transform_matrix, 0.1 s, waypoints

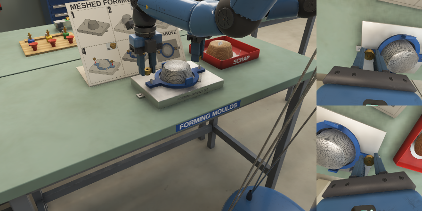R 437 -121 81, 0 0 -100, 0 -100 0, 29. L 539 64 82, 0 0 -100, -55 -84 0, 29. Base. Camera 87 752 478, 43 -72 -55, -86 -50 -2
right matrix: 1.000 0.002 0.004 0.437 0.002 -1.000 -0.003 -0.121 0.004 0.003 -1.000 0.081; gripper: 0.029
left matrix: 0.836 -0.548 0.002 0.539 -0.548 -0.836 -0.003 0.064 0.003 0.002 -1.000 0.082; gripper: 0.029
base: 0.000 0.000 0.000

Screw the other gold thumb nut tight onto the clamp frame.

right matrix: 0.999 0.043 0.000 0.422 0.043 -0.999 -0.001 -0.107 0.000 0.001 -1.000 0.077; gripper: 0.001
left matrix: 0.832 -0.555 -0.001 0.522 -0.555 -0.832 0.002 0.070 -0.002 -0.001 -1.000 0.078; gripper: 0.000
base: 0.001 0.000 0.000
